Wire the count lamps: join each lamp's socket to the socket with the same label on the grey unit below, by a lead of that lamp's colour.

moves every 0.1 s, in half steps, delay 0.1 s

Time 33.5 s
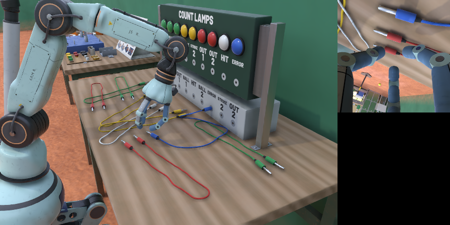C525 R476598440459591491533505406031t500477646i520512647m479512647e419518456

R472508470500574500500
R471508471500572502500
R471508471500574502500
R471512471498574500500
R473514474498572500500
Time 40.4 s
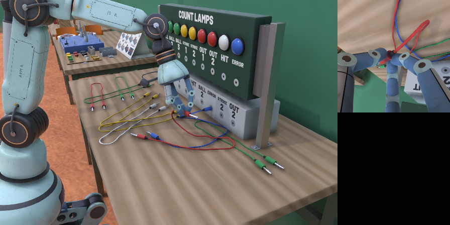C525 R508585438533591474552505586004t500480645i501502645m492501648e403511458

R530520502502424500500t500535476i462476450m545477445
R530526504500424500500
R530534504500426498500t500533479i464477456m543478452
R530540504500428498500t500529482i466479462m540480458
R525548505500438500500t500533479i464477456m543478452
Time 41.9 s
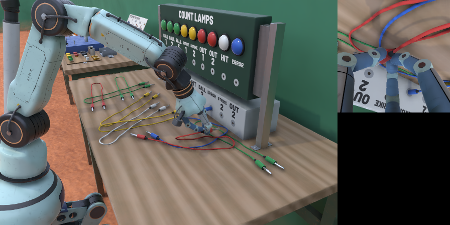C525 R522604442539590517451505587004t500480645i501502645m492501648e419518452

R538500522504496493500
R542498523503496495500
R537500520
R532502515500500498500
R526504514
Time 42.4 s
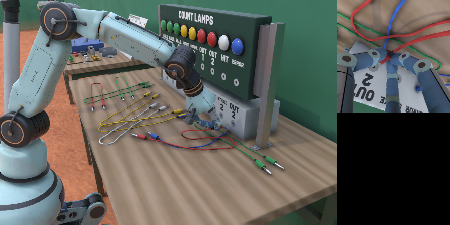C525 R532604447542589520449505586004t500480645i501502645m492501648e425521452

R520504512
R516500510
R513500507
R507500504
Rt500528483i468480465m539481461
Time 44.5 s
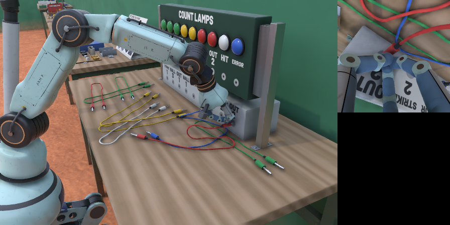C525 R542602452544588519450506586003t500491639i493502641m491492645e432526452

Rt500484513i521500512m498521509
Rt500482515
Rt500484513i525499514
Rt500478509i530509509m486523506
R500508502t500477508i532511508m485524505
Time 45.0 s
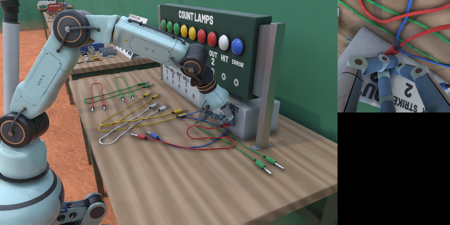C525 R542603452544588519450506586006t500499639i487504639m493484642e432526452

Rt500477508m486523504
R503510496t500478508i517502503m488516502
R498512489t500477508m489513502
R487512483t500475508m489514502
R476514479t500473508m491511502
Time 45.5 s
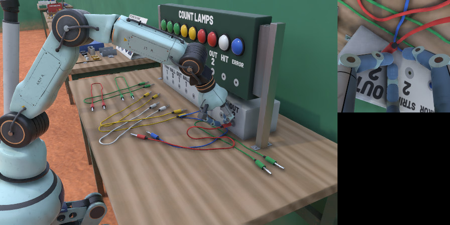C525 R541602452544588520449506586018t500490640i519512647m483509645e431525452

R472516478t500474508m498503501
R478502487t500499502m503496501
R487496495t500510500m504494500
Rt500512499m504495500
hold
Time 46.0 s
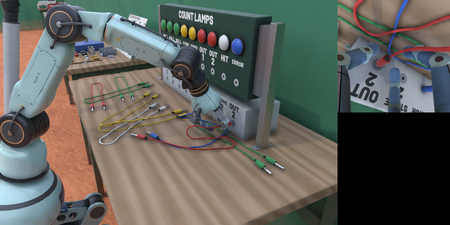C525 R535604448543588520450506586038t500469648i520512647m477515647e427523451

Rt500503499
Rt500506500i495497500m505497500
R498500500t500506500
R496500499t500506500i495497500m505497500
Rt500506500i495497500m505497500
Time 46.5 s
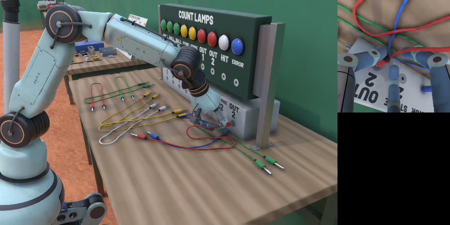C525 R535604448543588520450505586024t500480647i517510647m482511647e427522451

Rt500506500i495497500m505497500
Rt500506500i495497500m505497500
R502500500t500501499i495497499m505497499
R504500503i495497499m505497499
R507500506i495497500m505497500
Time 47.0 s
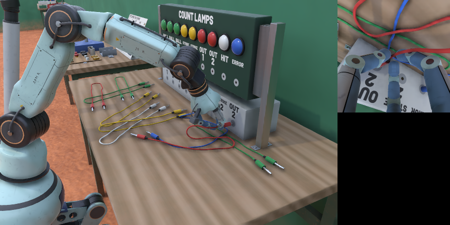C525 R535604448543588519450506586010t500486648i510506647m489507647e427522451

R515500507i496497500m504497500
R521500508i496497500m504497500
R522502511i494497499m504496500
R526502514i497499499m504496500
R529502516t500500501i497499498m504495500
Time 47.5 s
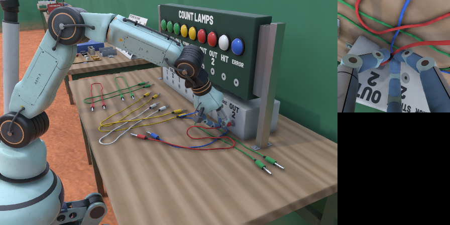C525 R538604449543588519450505586005t500485646i508504649m496505647e430524451

R524504513t500506498i487493493m507492495
R514506509t500508497m507492494
Rt500510496i484492492m507492493
Rt500511495i483492491m508491493
Rt500512495i482491490m509491492
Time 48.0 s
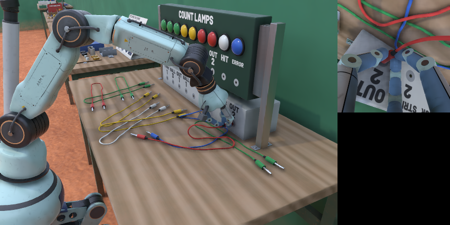C525 R541603451543588519450506586006t500482647i510504649m498505647e432526451

R505506503t500507497i490495495m505495496
R502506502t500501500i499499500m501500500
Rt500498500i502501500m498501500
R502506502t500496500i504502500m497502500
R496504499t500492499i511506498m487506499
R483502492t500488498i513508497m480509499
R474500486t500491499i509506498m485506500
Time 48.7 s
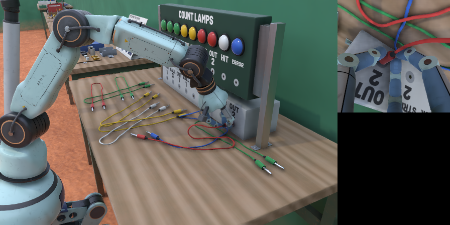C525 R541604451543588519450505586015t500477648i513507649m494507647e432525452

R474500486t500500499i503503499m492502501
R481500492t500506501
Rt500507500m500499500
R496500499
hold
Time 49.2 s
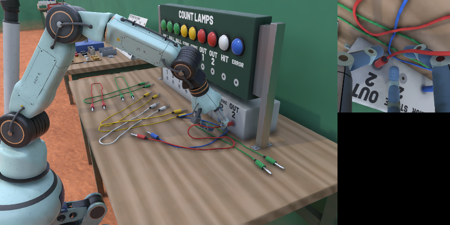C525 R536604448543588520450506586033t500475647i521512647m479512647e428523451

hold
R506500501t500505500i495497500m504497500
R509500504
Rt500505500i495497500
R502500502t500505500i495497500m504497500
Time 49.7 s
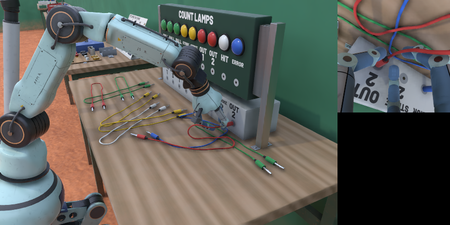C525 R537604449543588520450505586025t500480647i518510647m482510647e428523451

Rt500505500i495497500m504498500
Rt500505500i495497500m504498500
R504500501t500505500i495497500m505498500
R505500503t500499500i495497500m504497500
R509500506t500499500i495497500m504497500
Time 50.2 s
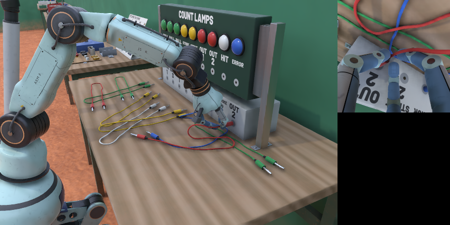C525 R537604449543588519450506586012t500486647i512507647m487507647e429523451

R512502509i494497500m505497500
R515502507i494497500m505497500
R517500508i494497499m500500499
R518500510t500508497i490494494m508495495
R518502510m508494495
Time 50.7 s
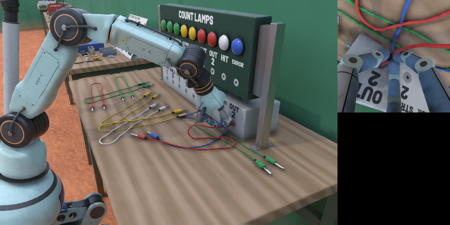C525 R540604450543588519450505586005t500484647i506504649m493505647e431525451

hold
hold
R507502508m507494496
R501502504t500503498i497497496m502497497
R498502502t500496499i507503498m493502499
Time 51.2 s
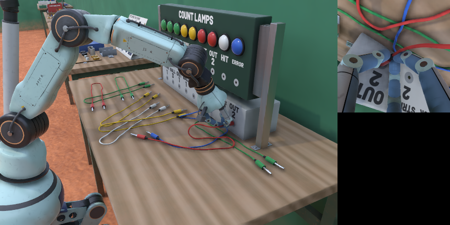C525 R540604450543588519450505587004t500485647i505504648m493506647e431525451

R492500500t500492500i514508499m488506500
R480492496500500500500t500492501i514508501m488506501
R471484490500508502500t500494501i511506501
R466482489496532507500t500498500
R463486492495554513500i502501500
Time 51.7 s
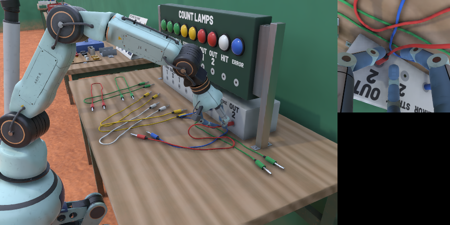C525 R536602449543588518452505588028t500476647i518511647m481511647e427522452

R462486496495568515500
R464488497497572516500
R466490495499576516500
R466492495503576517500
R468494495505574515500
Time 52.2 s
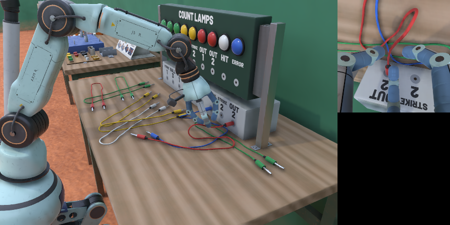C525 R526599447534594492511505599031t500476647i520512647m480511647e421519456

R470494498505576513500
R470494498506576511500
R470496496506576509500
R470498496507574508500
R472498496507574506500
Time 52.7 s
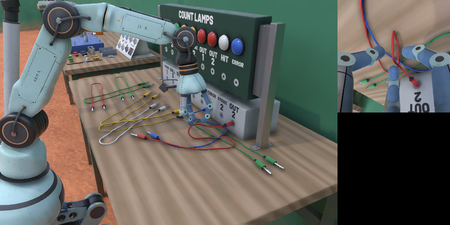C525 R516597445512597481573504568031t500476647i520512647m480511647e424521457

R470498496507576504500
R470498498505574503500
R470498496504574501500
R472500496502574500500
R472500496500574500500
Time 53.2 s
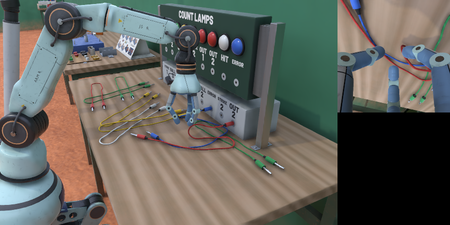C525 R508597444497599485600504505031t500476647i520512647m480511647e424521456

R472502498500576500500
R472502498498574502500
R472502496497574504500
R474502497497574504500
R474504497495574505500
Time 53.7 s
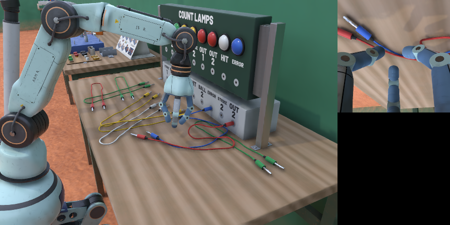C525 R500597444487599490579504438031t500476647i520512647m480511647e423520455

R474504497494574509500
R474506499496574509500
R476506497498574510500
R476506497498576512500
R476510497499576514500
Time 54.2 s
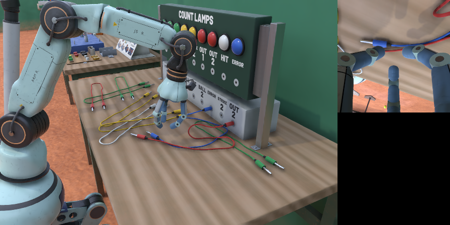C525 R492599443476597500519505402031t500476647i520512647m480511647e423520454

R476510497501574515500
R477512495505574515500
R478514495505574513500
R482516496506564511500
R486514497506552509500
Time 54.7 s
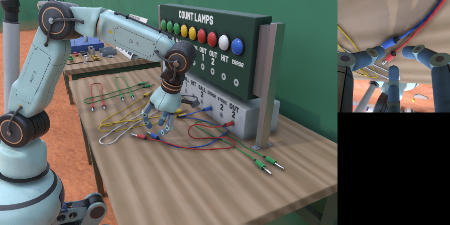C525 R486602443471593523450505414031t500476647i520512647m480511647e423520450

R490518498505536505500
R492518498504520503500
R496512499
hold
hold
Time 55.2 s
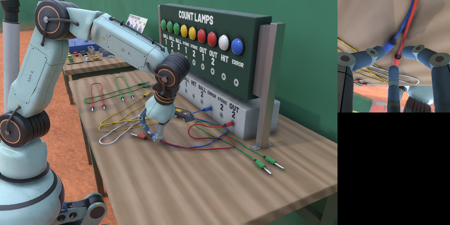C525 R483606442475590535426506433031t500476647i520512647m480511647e423520448

hold
Rt500488500i491495500m507496500
hold
hold
hold
hold
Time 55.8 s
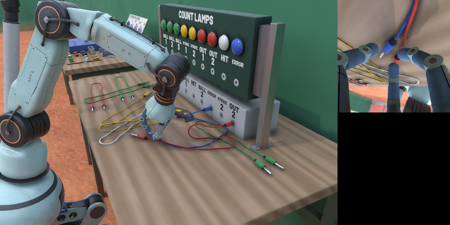C525 R483606443475590535427506432028t500465647i513507647m486508647e423520448

hold
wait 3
R486502519
R472504537
R468504544
R468504544
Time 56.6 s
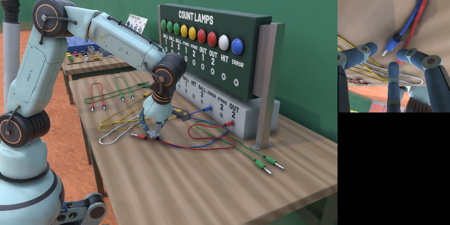C525 R480606447475590535427506432027t500464647i511507647m487508647e420518450

R468504544500502500500
R466504544
R468504544
R471506543
R480514528500500500500
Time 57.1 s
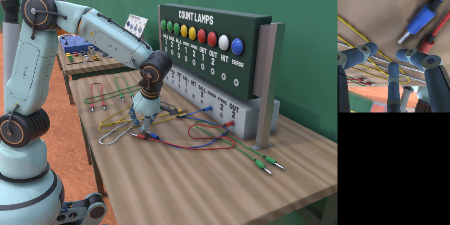C525 R471608459475590535426506433027t500464647i511507647m487508647e411514455

R492522511
R503516495
R513506484
R517502479i502501501
R519502479i504501501
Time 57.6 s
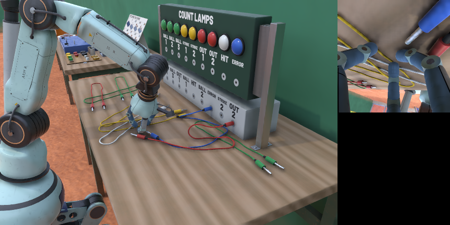C525 R470611461475590535426506433026t500464647i510506646m487508647e411514455

R518500481i506502502
R516500481i507502502
R510502480i508502503
R505502478i508502503
R503502478i509503504
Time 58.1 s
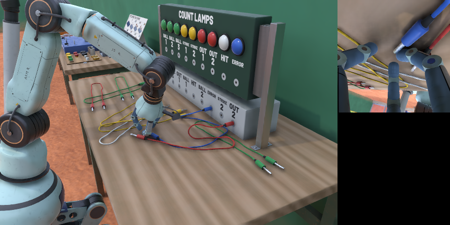C525 R474611456475590535426506433026t500464647i511506646m487508647e415516454

R503502478i509504504
R509502477i509506505
R517504475i508507505
R524504474i508508505
R524504474
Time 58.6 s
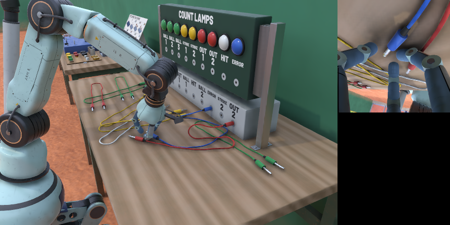C525 R476611450475590535426506433027t500464647i511507647m487508647e418517452

R524504474i512504504
R521504476i514501503
R513504484i516498503
Ri518495502
Ri518495502
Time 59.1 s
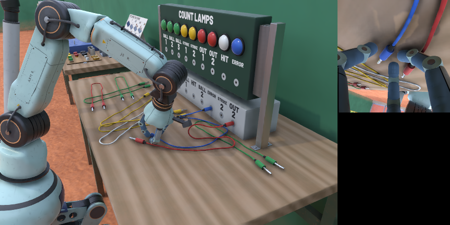C525 R482611444475590535426505433027t500464647i511508647m487508647e423520449

Ri516496502
Ri512500504
Ri507505506
Rt500505500i495504501m505497500
R500510502500498500500i494503501
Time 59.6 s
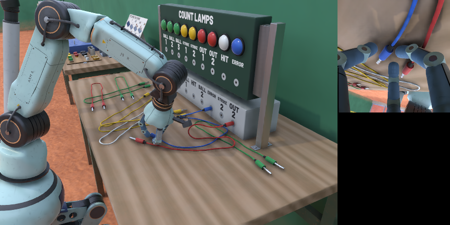C525 R482611443475591535426506433029t500464647i516502646m487508647e423520449

R498514502500496500500t500505500i493502500m505497500
R498512502t500505500m505497499
R498510502t500505500i498500502m505497500
Rt500505500i499500502m505497499
R498508502t500505500i499500502m506497499
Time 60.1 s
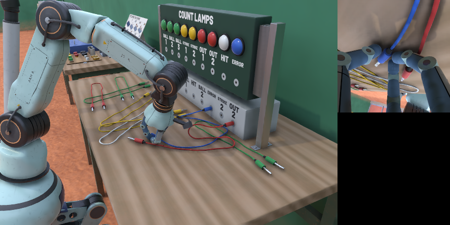C525 R482612443475591534427506432013t500471647i505503645m492504647e423520449

Rt500506500i498500502m508497499
R498510502500500502500t500506499i498499501m508497498
Rt500507499i497499501
Rt500509497i492497495m516493491
Rt500524488i475487478m534483472
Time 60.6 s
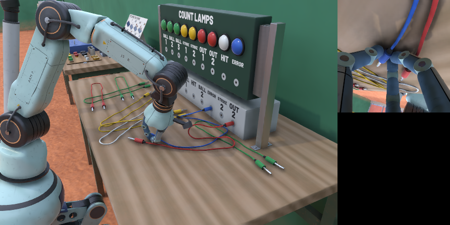C525 R482612443475591535427506432009t500474647i503501646m492502650e423520448

Rt500537477i463480457m545476449
Rt500539473i461478449m547476440
Ri462478451m547476441
Rt500536475
R502506502i463478452
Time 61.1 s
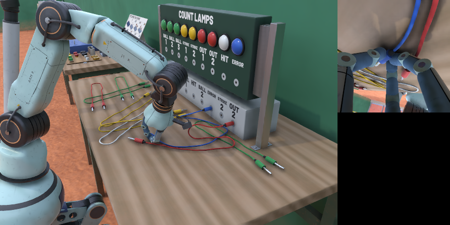C525 R482612443475590534427506432003t500479645i501501644m493501649e423520448

R504492501500498500500
R508474502500492500500t500535476
R512462501500470500500t500533478i464478456m546477446
R515460499500446498500t500529483i468481465m543479456
R518462500500432500500t500527484i469481467m542480458
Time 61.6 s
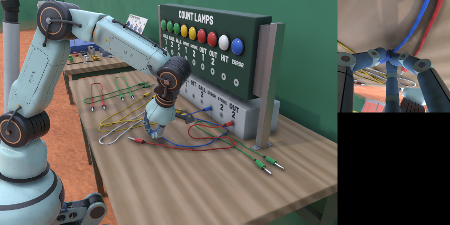C525 R483607443471590531435505424003t500479645i501501644m493501649e424520449

R520464500500428500500t500526486i471482470m540480462
R520466502500428500500t500529483i468480464m543479455
R520468500500428500500i468480465
R520468500500428500500t500526485i471482470m540480461
R522470501500426500500
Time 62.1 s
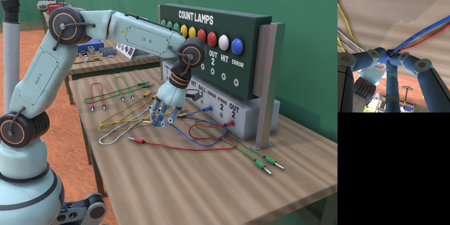C525 R488597442458591506496505400004t500479645i501501644m493501649e430524452

R520472502500426500500t500526486
R520472502500428500500t500528484i469481467m542480458
R520472500500428500500
R518474500500428500500i469481468m541480459
R518474500500426500500i469481467m542479458
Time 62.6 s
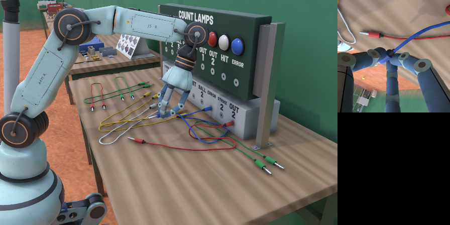C525 R494589442464591478561505421004t500479645i501501644m493501649e430525456

R518474500500426500500i469481468m541480459
R518476500502428500500t500530483i468480464m543479455
R518476500500426500500t500533479i465479458m546477448
R519476498500426500500t500536476i463478452m547476441
R519478498500426500500t500534478i464478456m546477445
